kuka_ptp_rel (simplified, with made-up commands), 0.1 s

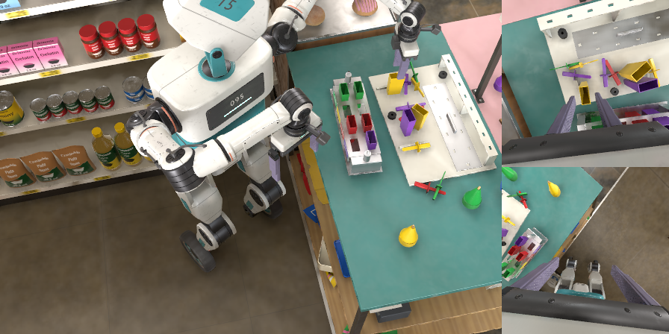R joints 122 10 -89 90 -59 96 -98, 373 14 367, 0 0 -100, 0 -100 0, 128. L joints 48 114 -70 99 104 -69 -139, 241 619 138, 0 -1 -100, 83 -56 1, 48. Torso joints 375. Base. Camera 964 -540 1728, -42 29 -86, 64 76 -6

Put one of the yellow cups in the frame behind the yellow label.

R: PTP_REL {A1 -0.01, A2 -0.05, A3 -0.01, A4 -0.07, A5 0.00, A6 0.01, A7 -0.02}
L: PTP_REL {A1 -0.19, A2 -0.41, A3 -0.95, A4 0.05, A5 -0.31, A6 1.17, A7 0.19}
